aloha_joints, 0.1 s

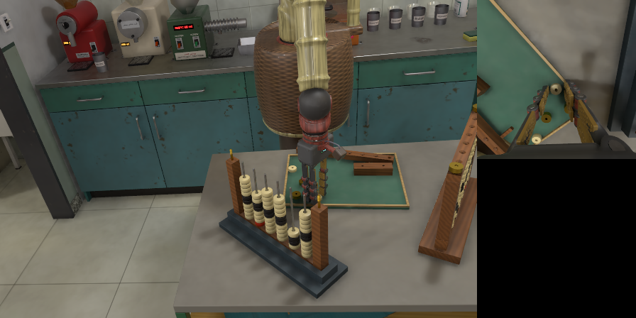R joints 1 41 32 84 0 23 135, 606 -6 35, 0 0 -100, 70 -71 0, 35. Torso joints 417. Base. Camera 1549 -79 781, -83 -12 -54, -6 99 -12
[0.011, 0.717, 0.566, 1.462, -0.001, 0.394, 2.351, 0.27, 0.417, 0.000, 0.000, 0.000]

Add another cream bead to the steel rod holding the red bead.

[0.011, 0.718, 0.566, 1.461, -0.003, 0.395, 2.379, 0.15, 0.417, 0.000, 0.000, 0.000]
